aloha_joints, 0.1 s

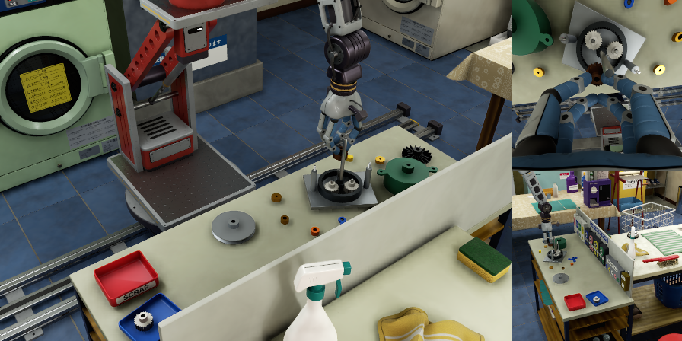R joints -5 59 99 0 21 102, 737 52 121, 1 0 -100, -12 -99 0, 11, tips 18 -13 147, 18 14 146, -18 7 146, -18 -5 146. Torso joints 565. Base. Camera 1536 -772 911, -64 46 -61, 58 81 0
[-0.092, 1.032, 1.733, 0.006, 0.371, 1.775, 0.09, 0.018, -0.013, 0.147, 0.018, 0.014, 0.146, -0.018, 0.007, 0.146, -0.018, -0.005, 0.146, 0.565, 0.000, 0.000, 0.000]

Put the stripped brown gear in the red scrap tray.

[-0.092, 0.949, 1.764, 0.005, 0.427, 1.776, 0.00, 0.018, -0.007, 0.145, 0.018, 0.005, 0.143, -0.018, 0.000, 0.143, -0.018, 0.002, 0.143, 0.565, 0.000, 0.000, 0.000]
